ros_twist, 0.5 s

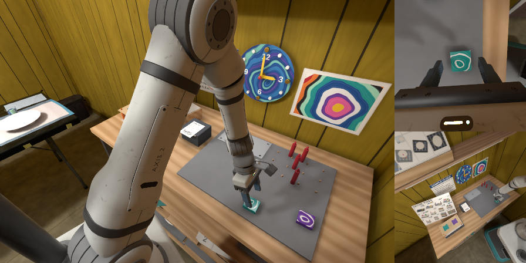R 474 -19 73, 10 -33 -94, -96 -28 0, 67. Camera 114 -206 660, 46 63 -63, 79 -61 -4

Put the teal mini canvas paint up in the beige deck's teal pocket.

twist: {linear: {x: 0.000, y: -0.001, z: -0.047}, angular: {x: 0.00, y: 0.00, z: 0.00}}
gripper: {position: 0.067}
